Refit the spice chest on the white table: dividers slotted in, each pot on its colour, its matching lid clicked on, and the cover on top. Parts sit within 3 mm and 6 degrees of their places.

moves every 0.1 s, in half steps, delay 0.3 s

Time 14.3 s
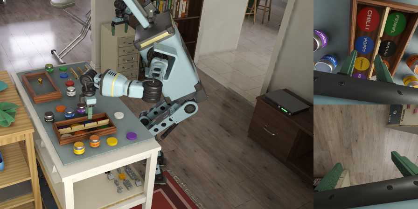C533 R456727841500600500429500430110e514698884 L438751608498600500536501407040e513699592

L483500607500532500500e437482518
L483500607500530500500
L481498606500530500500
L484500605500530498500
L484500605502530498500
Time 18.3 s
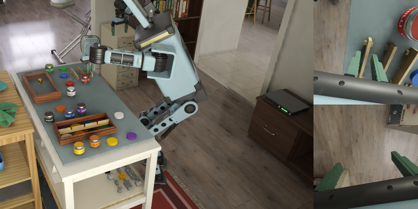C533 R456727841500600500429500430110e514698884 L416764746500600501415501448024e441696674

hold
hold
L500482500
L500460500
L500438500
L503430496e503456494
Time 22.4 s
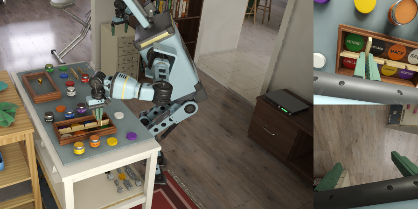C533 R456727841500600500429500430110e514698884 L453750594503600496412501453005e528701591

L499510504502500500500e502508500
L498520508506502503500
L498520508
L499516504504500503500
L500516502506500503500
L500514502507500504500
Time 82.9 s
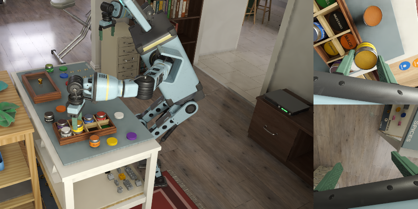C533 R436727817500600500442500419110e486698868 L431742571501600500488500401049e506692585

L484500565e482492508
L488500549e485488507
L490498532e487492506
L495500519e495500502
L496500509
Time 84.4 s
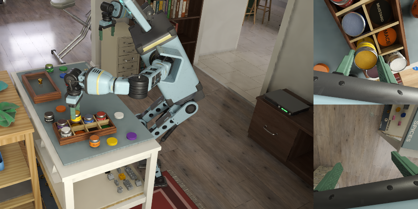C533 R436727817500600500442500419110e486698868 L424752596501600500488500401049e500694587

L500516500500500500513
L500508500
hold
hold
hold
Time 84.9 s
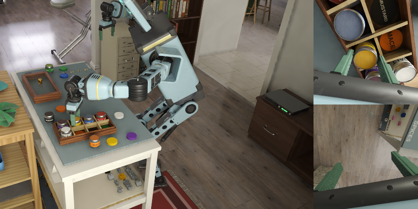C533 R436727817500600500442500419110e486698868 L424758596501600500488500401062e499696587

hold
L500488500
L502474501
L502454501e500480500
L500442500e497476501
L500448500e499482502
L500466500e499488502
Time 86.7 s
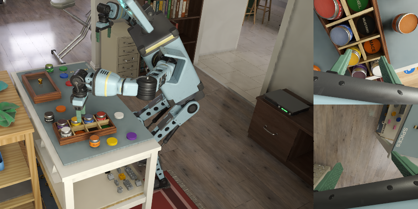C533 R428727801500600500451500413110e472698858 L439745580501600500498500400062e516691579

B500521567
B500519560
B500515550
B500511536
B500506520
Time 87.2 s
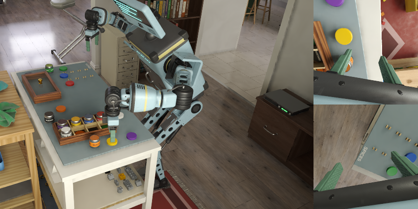C533 R417727760500600500474500403110e445698826 L483745549501600501523500403062e557691568

B500503509
B501503512
B504507527
B506512544
B507516556
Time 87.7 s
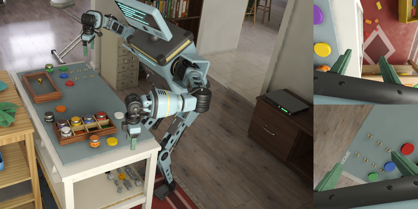C533 R415727746500600500482500402110e438698814 L499745542501600501531500405062e571691566

B508519564
B509520569
B509520569
B508518566
B507516558
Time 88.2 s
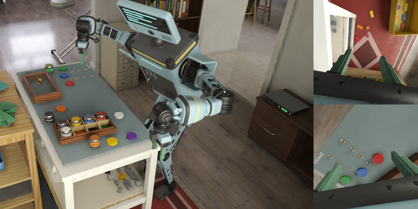C533 R413727709500600500504500400110e421698780 L538745527501600501551500414062e604691566

B506513548
B505510534
B503505518
hold
hold
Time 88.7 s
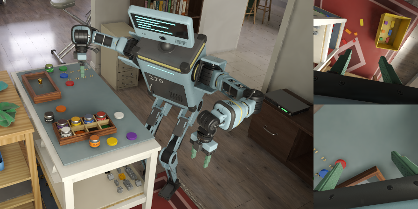C533 R418727674500600500524500403110e412698745 L578745521500600501567501426062e634691572

hold
hold
hold
R493506486500506500475
R483512470500512500500
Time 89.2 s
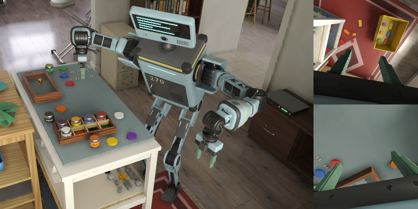C533 R418727672500600500524500403110e411698744 L579745521501600501568500426062e635691573

R472520444500520500500
R463528424500528500500
R457534413500532500500e477476428
R456534412499534503500e479484423
R456534412499534503500e484484423
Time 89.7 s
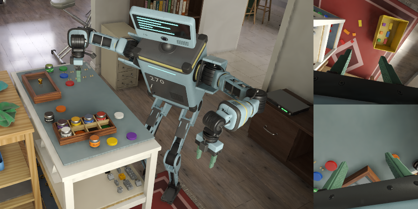C533 R413731661500600500510500401085e408693736 L579745521501600501568500426062e635691573

R456532412498532501500
R454532410498532501500
R454534410499534503500
R456534410499534503500
R456532412498534501500
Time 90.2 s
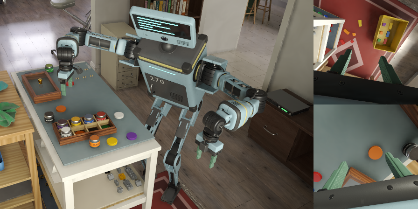C533 R401740637501600500479501402085e404689713 L579745521501600501568500426062e635691573

R458530417498532501500e511498411
R463528424499528503500
R467522435499524503500
R474518450498520501500
R484510465498514501500
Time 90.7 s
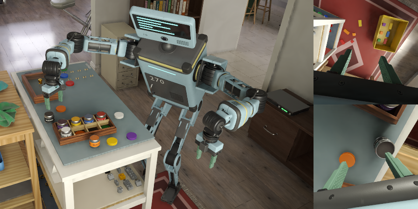C533 R389748614500600500451500413085e406689689 L579745521501600501568500426062e635691573

R491506480
R494502489500502500500
hold
hold
hold
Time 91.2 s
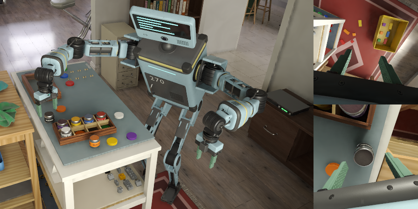C533 R385751606500600500442500419085e409691678 L579745521501600501568500426062e635691573

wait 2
R505508502499500503483
R510518505
R508526506500500500500
R503530503
R501524502
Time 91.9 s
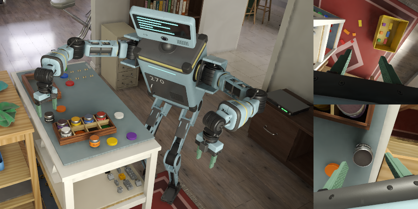C533 R386752606499600500442499419070e408692680 L579745521501600501568500426062e635691573

R500514500
R500506500
hold
R500500500500500500478
hold
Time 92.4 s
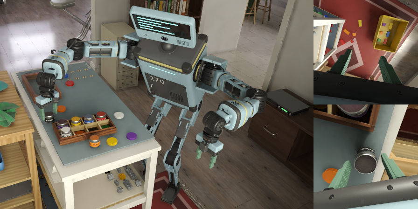C533 R387758606500600500442500419068e408694680 L579745521501600501568500426062e635691573

hold
hold
hold
R500500500500500500496
hold
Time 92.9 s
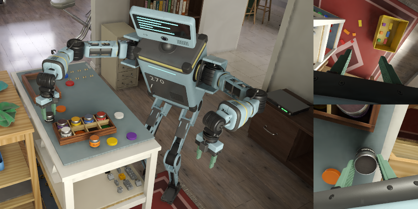C533 R387758606500600500442500419049e408694680 L579745521501600501568500426062e635691573

hold
R500482500
R504460499
R521434493
R544424487
R572442477e509466488
R596472471e510476481
R605494467e512488479
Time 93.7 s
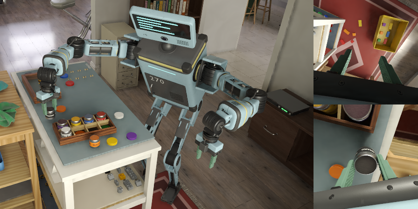C533 R391746605499600500442499419049e409689680 L579745521501600501568500426062e635691573

R607500467e515490469
R608502469e517494464
R605500467e520494461
R601502469e523494458
R594502471e525490462
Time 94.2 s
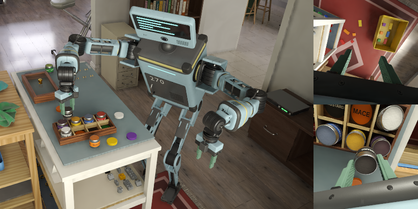C533 R419743597499600500442500419049e412685673 L579745521501600501568500426062e635691573

R579502477
R561500481
R542500487
R525500493497500499500
R512500498
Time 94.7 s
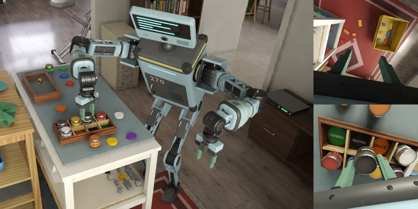C533 R442743590499600500442500419049e419683662 L579745521501600501568500426062e635691573

hold
hold
hold
R501512504
R502526506
R502540506
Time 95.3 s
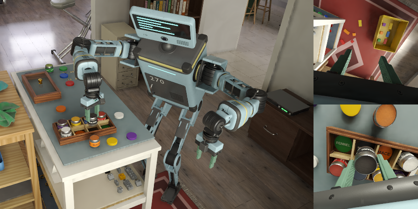C533 R446743589500600499442499419049e420683661 L579745521501600501568500426062e635691573

R501546502
R501542502
R500530500
R500520500
R500512500501500502513
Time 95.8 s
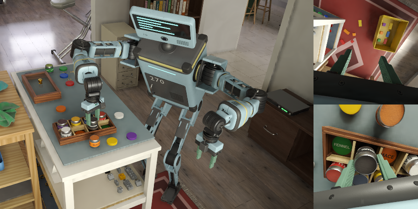C533 R446752590500600500442499419049e419688661 L579745521501600501568500426062e635691573

R500506500
R500504500500500500500
hold
hold
hold
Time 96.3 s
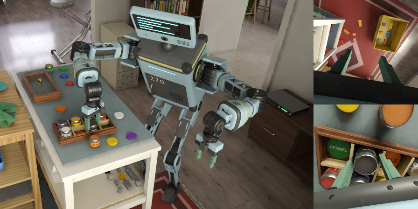C533 R446756590499600500442499419062e419690660 L579745521501600501568500426062e635691573

E492503
E468512
E434524
E403535
E385541
E386541
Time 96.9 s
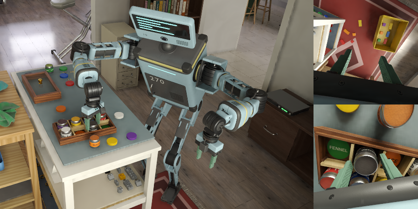C533 R446756590499600500442499419062e419689660 L579745521501600501568500426062e635691573

E405535
E439522
hold
hold
hold
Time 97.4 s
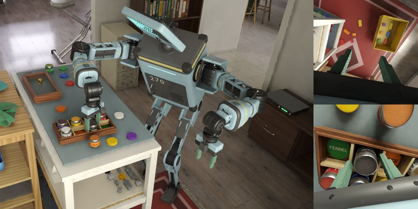C533 R446756590499600500442499419062e419689660 L579745521501600501568500426062e635691573

hold
hold
hold
R500484500
R499466502
R494454510500502500500e497470512
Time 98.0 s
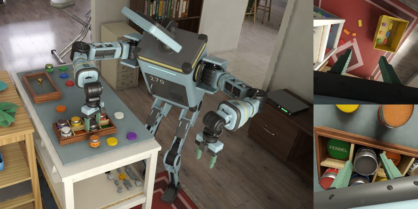C533 R446756590499600500442499419062e419689660 L579745521501600501568500426062e635691573

R486458524500506500523
R467472548500512500500
R453490572500516500500
R443500587501520498500
R444500590501520498500
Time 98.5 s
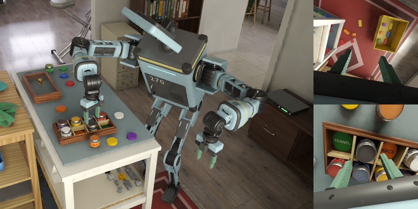C533 R442747595499600499438499422079e416684667 L579745521501600501568500426062e635692573

R444500590500520500500
R444500590500520500500e475508597
R443500592500520500500e482506601
R442500589500522500500
R442500589503522499500
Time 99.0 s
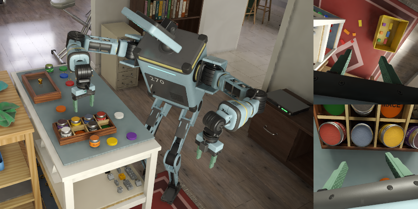C533 R427747619500600499424499435085e406686693 L579745521501600501568500426062e635692573

R444500590503520499500
R444500590500520500500
R444500590500520500500
R444498590500520500500
R442500589502520501500
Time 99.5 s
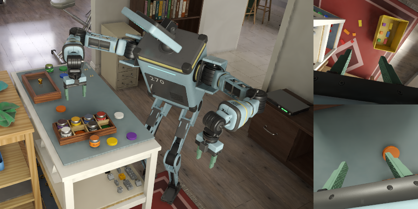C533 R412747644500600499413499451085e405692721 L579745521501600501568500426062e635692573

R442500589503520499500
R442500589501520498500
R444500590500520500500
R444500590502520501500
R444500590502522501500e533530550
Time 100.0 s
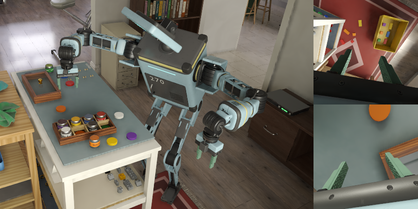C533 R396747669501600499405500468085e411700744 L579745521501600501568500426062e635692573

R442500589500522500500e532526547
R442500589500520500500e529512541
R444500590502520501500e528508535
R444500590503520499500e523510528
R442500589500520500500e518510520
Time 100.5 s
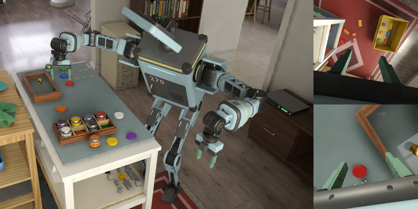C533 R381747693501600498401500487085e420706758 L579745521501600501568500426062e635691573

R442500589500520500500e514508515
R444500590502520501500e512496514
R444500590502520501500e505490508
R444500590502520501500e501488503
R447500585500520500500e495488497
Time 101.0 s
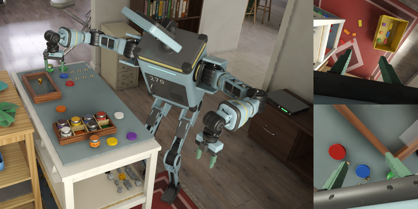C533 R365747718501600498400501506085e425708764 L579745521501600501568500426062e635691573

R449500577500518500500e488494488
R458500563502514501500
R467500548502512501500
R480504530502508501500
R488508516
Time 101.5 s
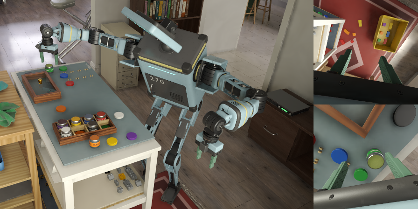C533 R352747740502600498403502524085e424706762 L579745521501600501568500426062e635691573

R494508506
hold
hold
hold
R504514498500500500483
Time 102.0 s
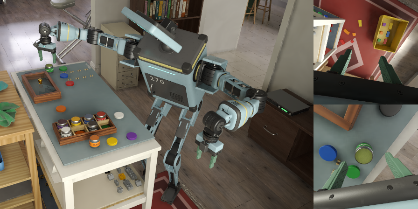C533 R349749744501600499404502527085e422705761 L579745521501600501568500426062e635691573

R508528498
R507540500
R503542499
R500532500
R500520500
R502510501
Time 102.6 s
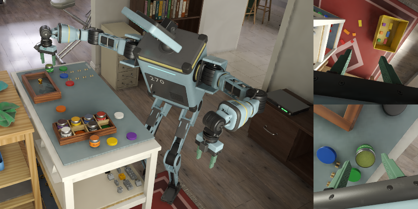C533 R350755744501600499404501527068e424705763 L579745521501600501568500426062e635691573

hold
hold
R498500499500500500477
hold
hold
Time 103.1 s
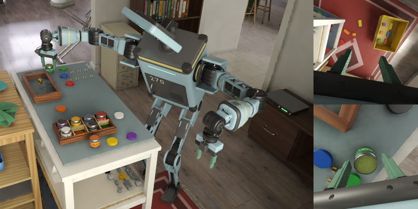C533 R350759744501600499404502527068e424706763 L579745521501600501568500426062e635691573

hold
hold
hold
R500482500e503508499
R501460498
R506432490
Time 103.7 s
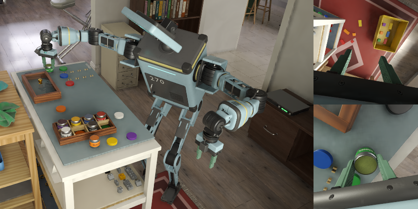C533 R350759744501600499404502527049e424706763 L579745521501600501568500426062e635691573

R516416477
R535426453
R551450435500498500500e511486516
R559476421
R565494415498496499500
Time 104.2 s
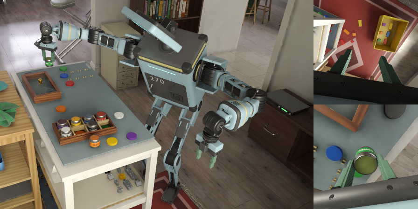C533 R354742739501600499404501527049e424705763 L579745521501600501568500426062e635691573

R567502412
R567504412498498499500
R567504412498496499500
R566502413
R565502411498498499500
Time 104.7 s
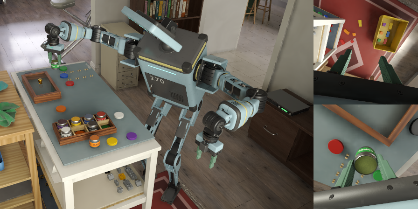C533 R371739716500600499403501524049e426703766 L579745521501600501568500426062e635691573

R565502411498496499500
R566500413
R566500413498498499500
R566500413498498499500
R566502413499496497500
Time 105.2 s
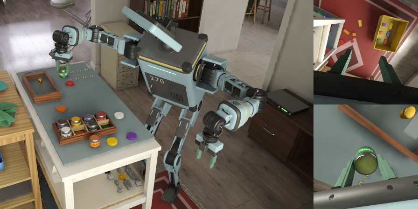C533 R388739693500600499402501521049e422700761 L579745521501600501568500426062e635691573

R566500413
R566500413500496500500
R563500414
R563500414
R566500413498496499500
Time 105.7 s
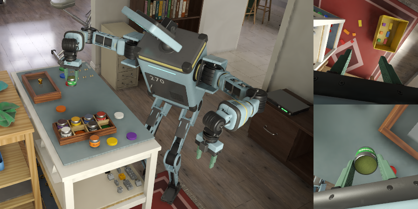C533 R406739669501600499402501519049e412698745 L579745521501600501568500426062e635691573

R566500413
R565500415e479490402
R565500415500498500500e486486399
R565500415500496500500e494488394
R565500415500496500500e502490392
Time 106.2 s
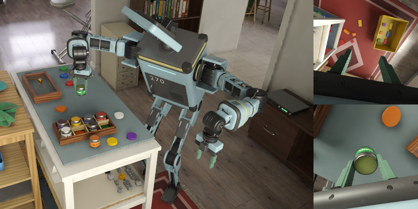C533 R424739646501600499401501516049e404697720 L579745521501600501568500426062e635691573

R566500413498496499500e509490396
R566500413
R565502415499498502500
R562500416499496502500
R560500419
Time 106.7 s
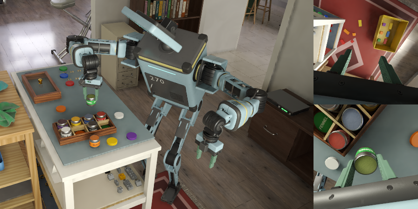C533 R441739622501600499401502513049e405694690 L579745521501600501568500426062e635691573

R556500426498498499500
R549500438498498499500e534492434
R538498453
R524498468500498500500
R514498480
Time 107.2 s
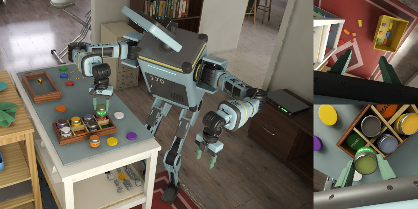C533 R457740602501600499401501511049e415693666 L579745521501600501568500426062e635691573

R505500491
hold
R500500500
hold
R502502501
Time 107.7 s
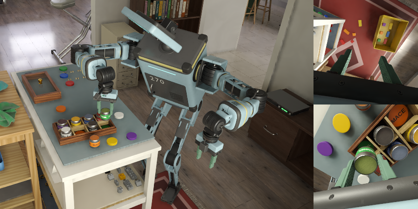C533 R461739596501600499401501510049e418692661 L579745521501600501568500426062e635691573

R501516505498500499500
R502532508
R500546507
R501554503
R500550500
R500538500
R500526500
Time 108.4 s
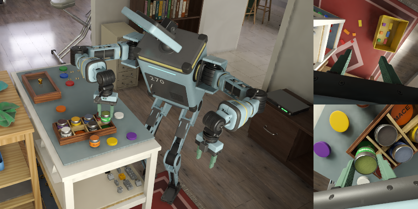C533 R461747598502600498401502510049e417697662 L579745521501600501568500426062e635691573

R500516500500500500513
R500508500
hold
hold
hold
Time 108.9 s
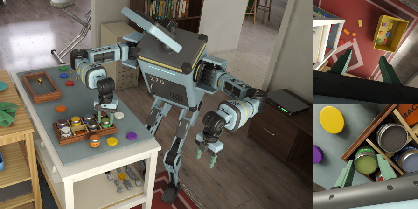C533 R461755598502600498401502510062e417701662 L579745521501600501568500426062e635691573

hold
R500480500
R499462497
R495456485
R490462466500500500523
R482478436
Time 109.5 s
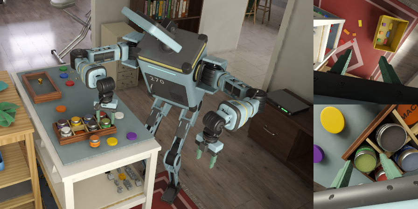C533 R461752597501600498401502510062e417699662 L579745521501600501568500426062e635691573

R474494410
R471500401e550490444
R473502405e556492440
R477500421
R481504438
